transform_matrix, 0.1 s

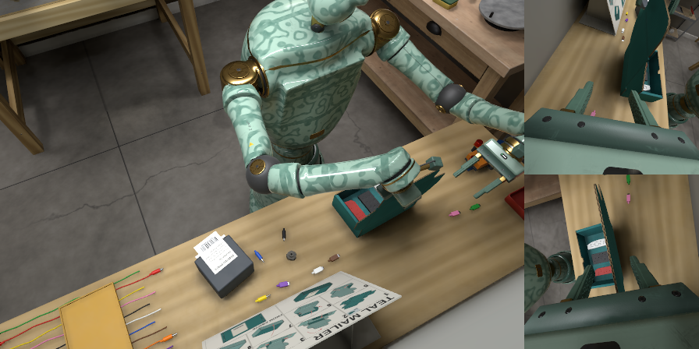R 538 -31 222, -7 43 -90, 100 1 -8, 64. L 593 181 170, -1 -78 -63, -100 -2 4, 64. Base. Camera 791 -535 1027, -48 24 -84, 47 88 -2
right matrix: 0.019 0.997 -0.075 0.538 0.904 0.015 0.428 -0.031 0.428 -0.075 -0.901 0.222; gripper: 0.064
left matrix: 0.046 -0.999 -0.014 0.593 -0.627 -0.018 -0.779 0.181 0.777 0.045 -0.627 0.170; gripper: 0.064
base: 0.000 0.000 0.000

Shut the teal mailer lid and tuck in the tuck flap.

right matrix: 0.011 0.997 -0.079 0.537 0.904 0.023 0.427 -0.031 0.427 -0.076 -0.901 0.222; gripper: 0.024
left matrix: 0.046 -0.999 -0.013 0.593 -0.628 -0.018 -0.778 0.181 0.777 0.044 -0.628 0.170; gripper: 0.070
